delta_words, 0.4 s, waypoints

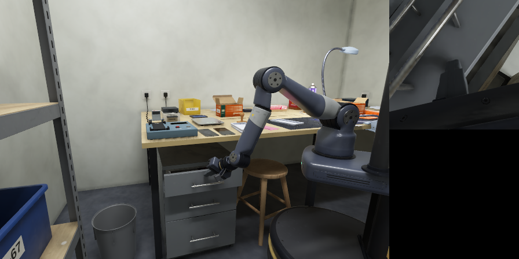R 56 432 904, -58 58 58, -76 -64 -13, 0. Camera 505, 0 22 98, 100 1 0

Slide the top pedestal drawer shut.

R left 11 away 45 tipaway 0 open 1
